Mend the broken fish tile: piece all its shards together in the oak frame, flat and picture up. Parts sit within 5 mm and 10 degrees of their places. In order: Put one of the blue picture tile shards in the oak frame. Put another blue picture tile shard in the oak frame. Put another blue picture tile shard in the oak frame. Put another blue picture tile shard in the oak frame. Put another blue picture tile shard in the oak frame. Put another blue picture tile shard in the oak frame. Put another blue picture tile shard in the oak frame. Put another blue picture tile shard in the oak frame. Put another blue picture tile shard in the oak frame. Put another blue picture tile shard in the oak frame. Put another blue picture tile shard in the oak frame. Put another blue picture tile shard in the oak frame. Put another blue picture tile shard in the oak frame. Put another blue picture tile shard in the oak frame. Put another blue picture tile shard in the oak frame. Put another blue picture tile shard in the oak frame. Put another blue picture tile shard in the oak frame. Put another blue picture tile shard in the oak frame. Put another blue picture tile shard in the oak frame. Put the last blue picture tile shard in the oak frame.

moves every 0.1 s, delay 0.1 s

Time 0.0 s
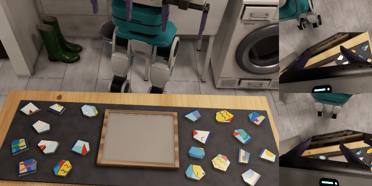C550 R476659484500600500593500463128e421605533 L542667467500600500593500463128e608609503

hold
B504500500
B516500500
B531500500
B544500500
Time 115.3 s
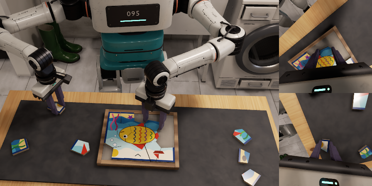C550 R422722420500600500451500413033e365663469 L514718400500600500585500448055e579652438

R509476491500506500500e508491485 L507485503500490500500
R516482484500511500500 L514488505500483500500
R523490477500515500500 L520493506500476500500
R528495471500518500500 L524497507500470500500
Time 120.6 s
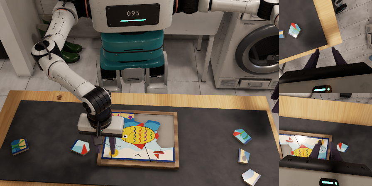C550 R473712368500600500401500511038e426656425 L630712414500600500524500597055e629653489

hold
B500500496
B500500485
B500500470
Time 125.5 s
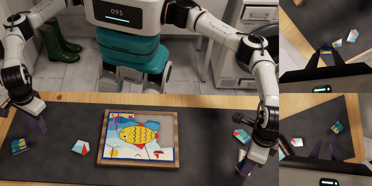C550 R412712390500600500414500551038e393656462 L585712353501600499543500590049e594653427

L452499531501465502500e513498513
L450501533501464501500
L450500533501464501500
L449500532501464501500
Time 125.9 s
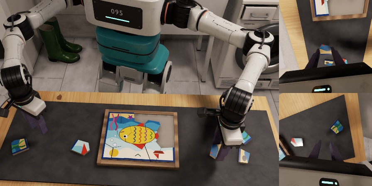C550 R412712390500600500414500551038e393656462 L564711368501600499492501600049e601652432

L449501532501464501500
L449501533501464501500
L449500533501464501500
L450500532501464501500e486493488
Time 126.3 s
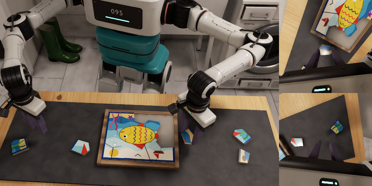C550 R412712390500600500414500551038e393656462 L542711382501600499440501580049e599652431

L450501532500464501500
L449501532500463501500
L450502532501464501500
L456504528501468501500
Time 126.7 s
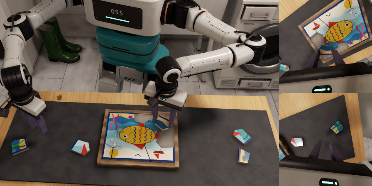C550 R412712390500600500414500551038e393656462 L520711397500600499407501536049e591650425

L463506523500473500500
L473507517500480501500
L483506512501487501500
L491504506501493500500
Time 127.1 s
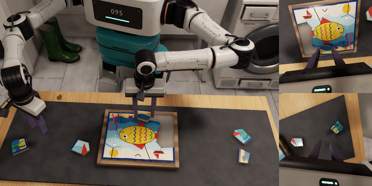C550 R412712390500600500414500551038e393656462 L505714406500600500400500501049e580649418

L495502502500497500500
hold
hold
hold
L500505500500499500500
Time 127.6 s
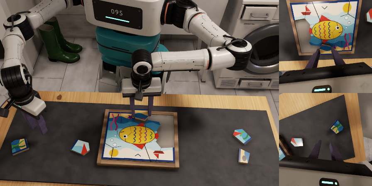C550 R412712390500600500414500551038e393656462 L503715408500600500400500496049e578649417

L500509500
L500507498500499500500
L499503496e500497500
L499502496
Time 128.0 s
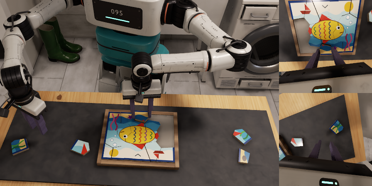C550 R412712390500600500414500551038e393656462 L503717407500600500400500495049e578650417

L499501499500500500510
L500500500500500500505
hold
hold
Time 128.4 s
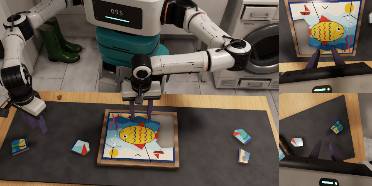C550 R412712390500600500414500551038e393656462 L503718406500600500400500494049e577649417

hold
L500495500
L501491500500500500491
L507490497500501500500
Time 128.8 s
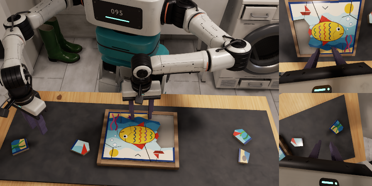C550 R412712390500600500414500551038e393656462 L503717406500600500400500494054e577649417

L516491493500503500500
L529493487500505500500
L540496481500506500500
L548498477500507500500
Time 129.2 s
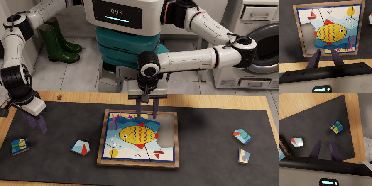C550 R412712390500600500414500551038e393656462 L510713403500600500400500499045e584648420

L553500476500508500500
L555501475500509500500
L556500475500509499500
L555500475500509499500
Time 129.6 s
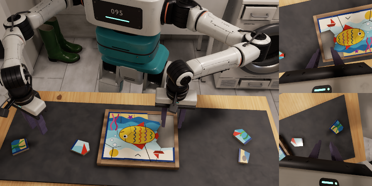C550 R412712390500600500414500551038e393656462 L533713392499600500401499511045e598652430

L555500475500509499500e516500518
L555500475499509499500
L554500474499509500500
L555501474500509500500
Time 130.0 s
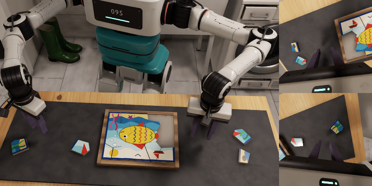C550 R412712390500600500414500551038e393656462 L558713380500600500403499525045e606653438

L554503475500509499500
L548506478499508499500
L540507481499506499500
L529507486499505499500
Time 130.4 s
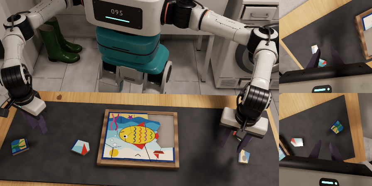C550 R412712390500600500414500551038e393656462 L581714370499600501407499537045e607654439

L518507490499504499500
L510505494
L505503497
hold
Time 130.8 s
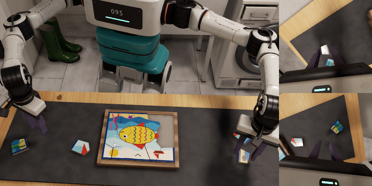C550 R412712390500600500414500551038e393656462 L591717365499600500409499542045e606655438

hold
hold
L499509499
L499518499500501500500
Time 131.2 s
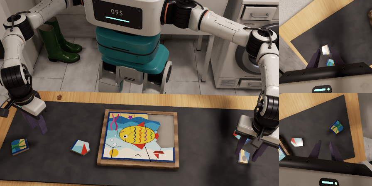C550 R412712390500600500414500551038e393656462 L591717365500600500409500542045e606655438

L500516500
L500508500500500500481
L500503500
hold
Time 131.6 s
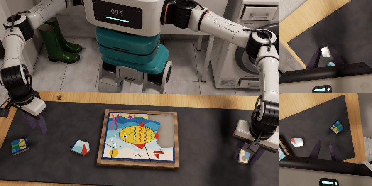C550 R412712390500600500414500551038e393656462 L591723364500600500410500543045e606656438

hold
hold
hold
L500498500
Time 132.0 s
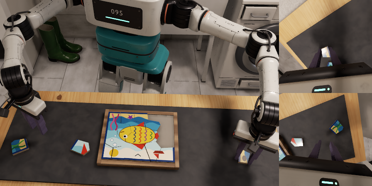C550 R412712390500600500414500551038e393656462 L591723364500600500410500543034e606657438

L500491500500500500490
L499482501
L494477504500503500500
L486476507500507500500
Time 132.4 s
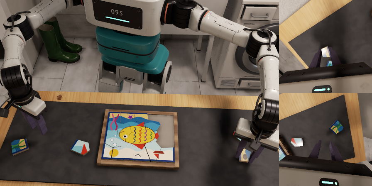C550 R412712390500600500414500551038e393656462 L591719365500600500410500543034e606656438

L475482513500513500500
L465489519501518500500e503496505
L457494524501521500500e503495505
L453498526501523500500
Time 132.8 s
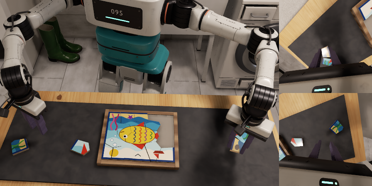C550 R412712390500600500414500551038e393656462 L581711370500600500419501559034e607654440

L452501526501524501500
L451501526501525501500
L451500527501525501500
L451500527501524501500
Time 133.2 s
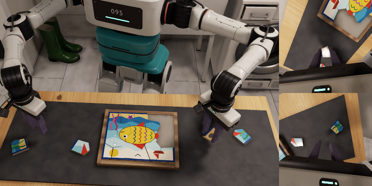C550 R412712390500600500414500551038e393656462 L560711382501600499446501584034e607653439

L451500526501524501500
L451500526501524501500
L451501526500524500500e481492481
L453503525500524500500
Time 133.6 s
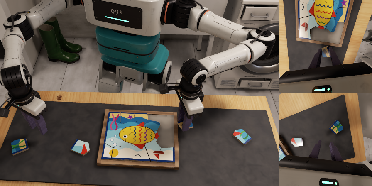C550 R412712390500600500414500551038e393656462 L538711394500600500481500598034e601652433

L457504523501521501500
L464506520501518501500
L474506514500513501500
L483505509500508501500
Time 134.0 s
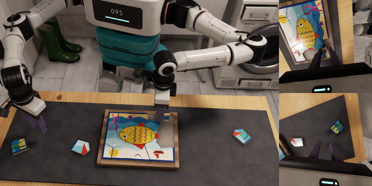C550 R412712390500600500414500551038e393656462 L519713405501600500514500599034e591650424

L491504505500505501500
L496502502
hold
hold
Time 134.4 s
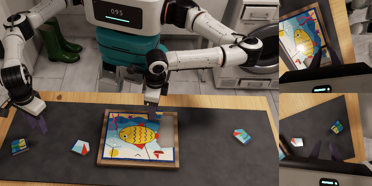C550 R412712390500600500414500551038e393656462 L514715408500600500523500597034e588650422

hold
L499505499
L499510499500499500500
L498508499
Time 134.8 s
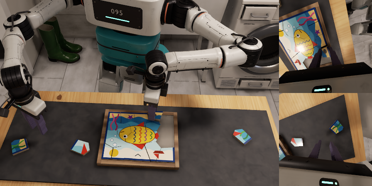C550 R412712390500600500414500551038e393656462 L514716407500600500523500597034e588651422

L496504499
L497501499
L499501499500500500510
L500501499500500500505
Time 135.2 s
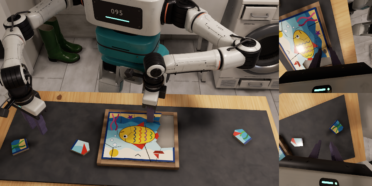C550 R412712390500600500414500551038e393656462 L513718407500600500522500598034e587652421

L500500500
hold
R499500501500500500535 L500499500
R495500505500503500500 L500495500
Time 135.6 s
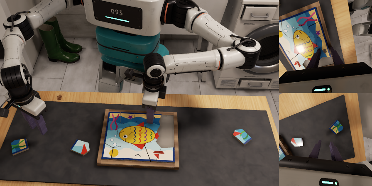C550 R412712390500600500414500551038e393656462 L513718407500600500522500598040e587652421

R490500510500506500500 L500491499500500500516
R483500515500509500500 L500488494500504500500
R479500519500512500500 L500488486500509500500
R477500521500513499500 L499491475500516499500
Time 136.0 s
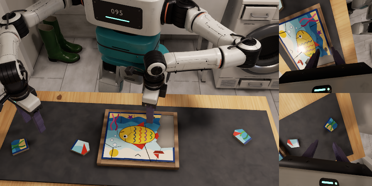C550 R406712395499600500420500560073e387657465 L513714405500600500526500596055e586651421

R477500522500513499500 L499495465500523499500e489495494
R477501522501512500500 L499498458500528500500
R477500522501512500500 L499499453500530500500
R477500521501513500500 L499500451500531500500
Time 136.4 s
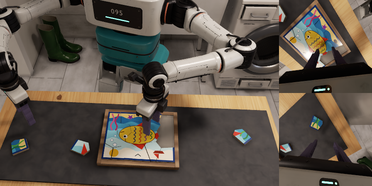C550 R396712405500600499434500575073e376658475 L512712388500600501559499580055e582649419

R476500521501513500500 L498500451499532500500
R477500522500513500500 L498500451499532500500
R478500521500512500500 L499500452499531500500
R480500519501511500500 L499501457498528500500
